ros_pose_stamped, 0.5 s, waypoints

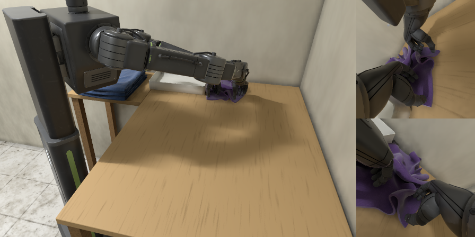R 694 -178 22, 0 0 -100, 90 44 0, 43, tips 13 12 104, 18 67 105, 4 67 105, -11 68 103, -23 69 92. L 614 -96 22, 0 0 -100, -100 6 0, 42, tips 12 -12 105, 18 -66 105, 3 -67 105, -11 -68 103, -23 -69 92. Base. Camera -236 -897 612, 52 66 -54, 79 -61 0
right_pose: {position: {x: 0.6938, y: -0.1780, z: 0.0219}, orientation: {x: 0.530, y: 0.848, z: -0.002, w: 0.002}}
right_gripper: {position: 0.0426}
right_thumb: {thumb_x: 0.0125, thumb_y: 0.0117, thumb_z: 0.1041}
right_index: {index_x: 0.0175, index_y: 0.0666, index_z: 0.1053}
right_middle: {middle_x: 0.0037, middle_y: 0.0672, middle_z: 0.1051}
right_ring: {ring_x: -0.0107, ring_y: 0.0676, ring_z: 0.1026}
right_little: {little_x: -0.0233, little_y: 0.0690, little_z: 0.0917}
left_pose: {position: {x: 0.6139, y: -0.0960, z: 0.0219}, orientation: {x: -0.685, y: 0.729, z: 0.002, w: 0.000}}
left_gripper: {position: 0.0419}
left_thumb: {thumb_x: 0.0121, thumb_y: -0.0121, thumb_z: 0.1047}
left_index: {index_x: 0.0176, index_y: -0.0664, index_z: 0.1053}
left_middle: {middle_x: 0.0034, middle_y: -0.0668, middle_z: 0.1052}
left_ring: {ring_x: -0.0107, ring_y: -0.0677, ring_z: 0.1026}
left_little: {little_x: -0.0230, little_y: -0.0687, little_z: 0.0919}
base: {forward: 0.0000, left: 0.0000, turn_left: 0.000}

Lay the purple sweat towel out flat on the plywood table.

right_pose: {position: {x: 0.6937, y: -0.1779, z: 0.0146}, orientation: {x: 0.530, y: 0.848, z: -0.002, w: 0.002}}
right_thumb: {thumb_x: 0.0125, thumb_y: 0.0115, thumb_z: 0.1041}
right_index: {index_x: 0.0179, index_y: 0.0671, index_z: 0.1053}
right_middle: {middle_x: 0.0037, middle_y: 0.0670, middle_z: 0.1051}
right_ring: {ring_x: -0.0107, ring_y: 0.0683, ring_z: 0.1026}
right_little: {little_x: -0.0232, little_y: 0.0692, little_z: 0.0925}
left_pose: {position: {x: 0.6140, y: -0.0960, z: 0.0149}, orientation: {x: -0.685, y: 0.729, z: 0.001, w: 0.000}}
left_gripper: {position: 0.0416}
left_thumb: {thumb_x: 0.0123, thumb_y: -0.0118, thumb_z: 0.1047}
left_index: {index_x: 0.0176, index_y: -0.0668, index_z: 0.1057}
left_middle: {middle_x: 0.0033, middle_y: -0.0672, middle_z: 0.1048}
left_ring: {ring_x: -0.0107, ring_y: -0.0676, ring_z: 0.1026}
left_little: {little_x: -0.0231, little_y: -0.0689, little_z: 0.0921}
